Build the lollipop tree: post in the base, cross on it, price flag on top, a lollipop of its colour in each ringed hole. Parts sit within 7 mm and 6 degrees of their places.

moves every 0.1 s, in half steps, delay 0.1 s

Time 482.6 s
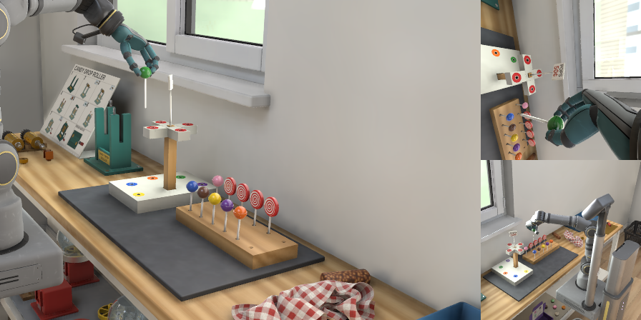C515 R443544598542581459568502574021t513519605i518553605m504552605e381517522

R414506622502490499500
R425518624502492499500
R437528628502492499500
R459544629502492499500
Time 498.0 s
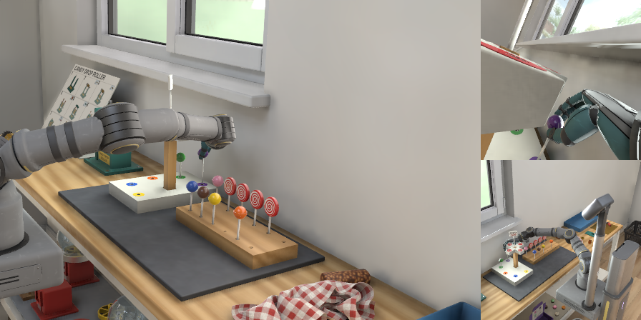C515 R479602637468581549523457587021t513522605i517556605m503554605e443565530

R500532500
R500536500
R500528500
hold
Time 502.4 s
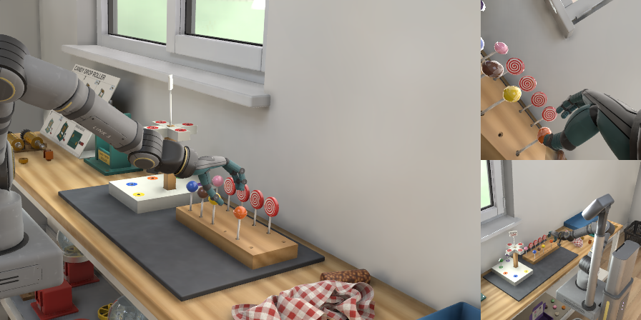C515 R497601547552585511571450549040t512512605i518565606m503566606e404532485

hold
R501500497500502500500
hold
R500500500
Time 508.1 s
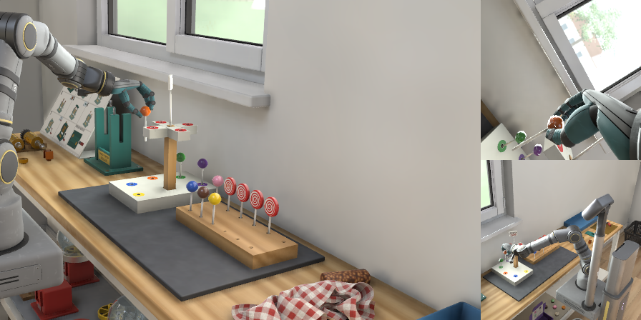C515 R438579645555583514567447552020t513520605i518553606m504554605e385524549

R526622508
R518600502
R510568499
R506536498
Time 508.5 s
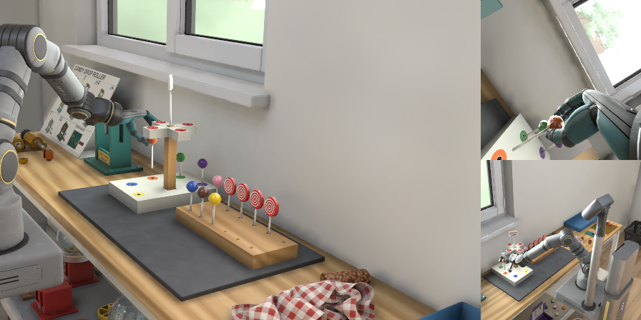C515 R442598647555582514567447552020t513520605i518553606m504554605e387530558

hold
hold
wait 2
R502502499
R502506499498500501500
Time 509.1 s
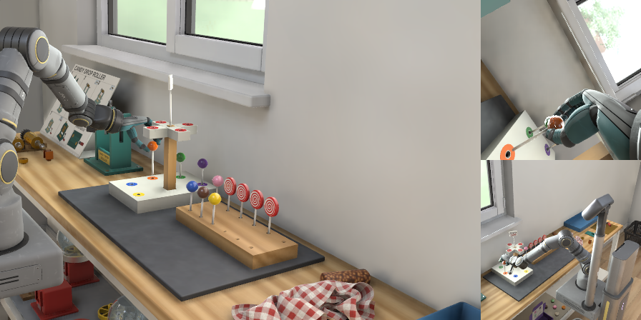C515 R442601647555583514567447552020t513520605i518553606m504554605e387532560

R504508499496500501500
R504508499
R504510499
R502512499
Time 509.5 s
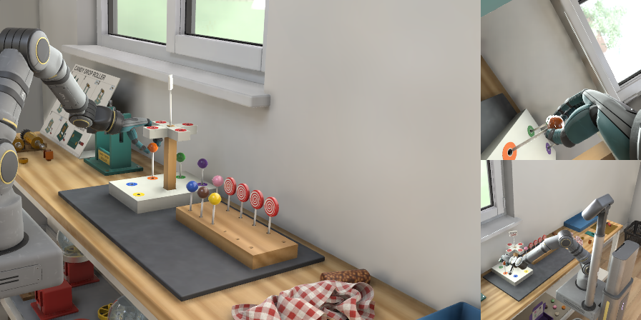C515 R442602647554583513567448553020t513520605i518553606m504554605e387532561

R502518499
R502524499
R501530497
R501530497
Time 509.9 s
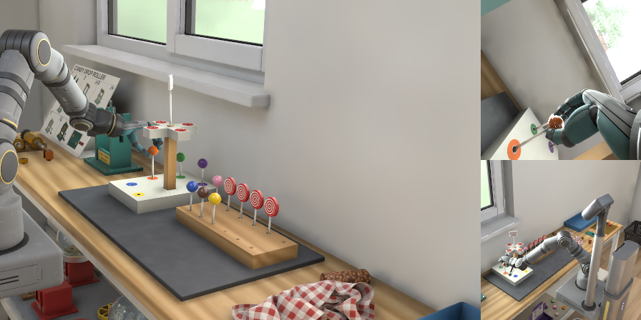C515 R443605647554583513567448553020t513520605i518553606m504554605e388533562

R501522497
Rt500509498
hold
hold
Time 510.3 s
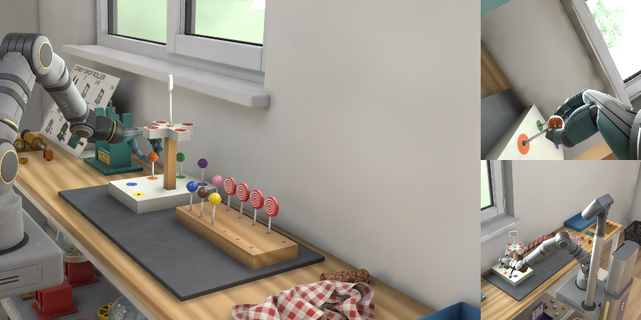C515 R443609647554583513567448553020t513520605i518553606m504554605e388535564

hold
hold
Rt500504499i500497499m500499499
Rt501500500i500499500m500499500
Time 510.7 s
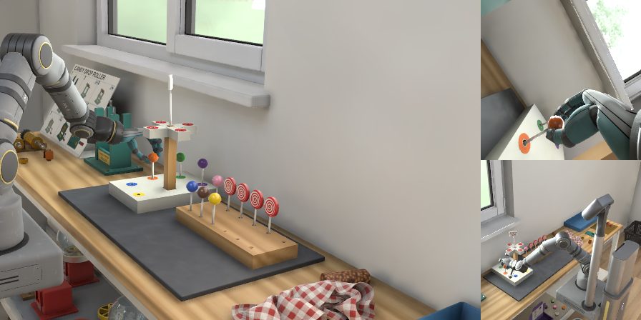C515 R443609647554583513567448553020t513521604i518553606m504554605e388535564

Rt500499500i500501500m500501500
Rt500499500i500502500m500502500
Rt500498500i500503500m500503500
Rt500497500i500503500m500503500
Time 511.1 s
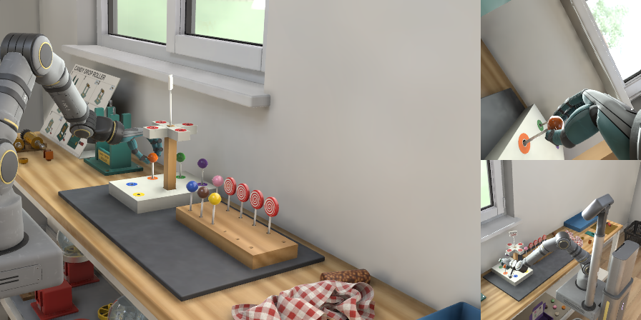C515 R443609647554583513567448553023t513519605i518554606m504555605e388535564

Rt500493500i500511500m500509500
Rt500495500
Rt500497500i500507499
Rm500503500
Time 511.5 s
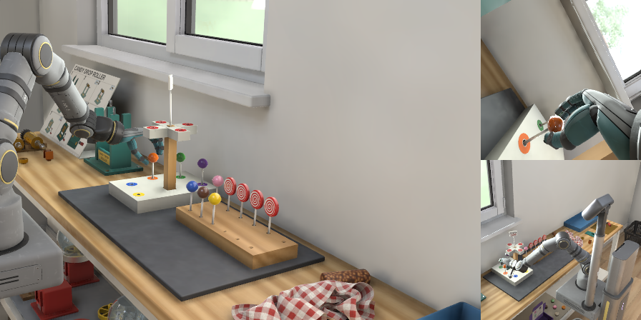C515 R443609647554583513567448553036t513514605i518563606m504562605e388535564

hold
Rt500501500
R495488498t500499500i499501500m500501500
R485470493
R469442484t500499500
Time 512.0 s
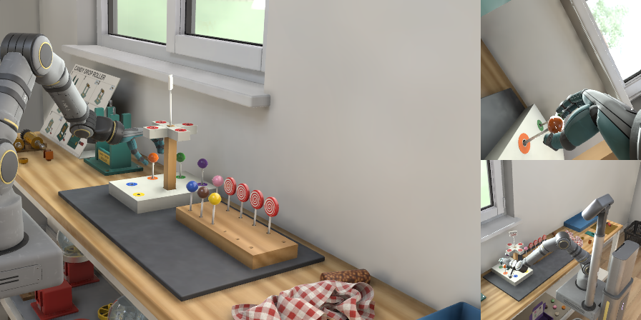C515 R442609647554583513567448553040t513513605i518565605m503565605e388535564

R455418476
R448398461501502502500
R447388447504504505500
R460388423509510507500
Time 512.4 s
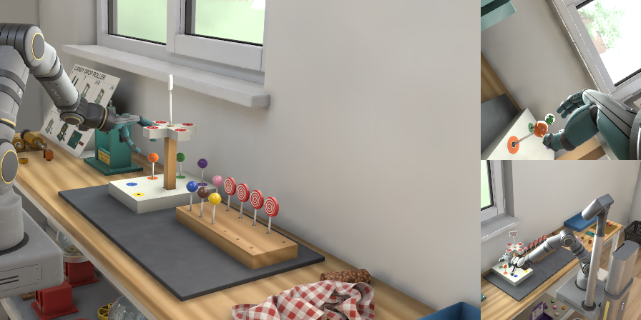C515 R436598644554583513567448553041t513512605i517566605m503566605e385528557

R480398403516516509500
R506418385520522514500
R533444373524526515500
R559470367526528518500
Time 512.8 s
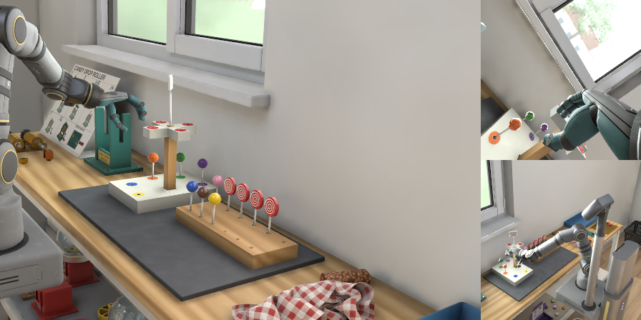C515 R431581630551584516572448545041t513512605i517566605m503566605e383520539

R576494369528530518500
R589514375528532520500
R596530383530532519500
R599544390528532520500
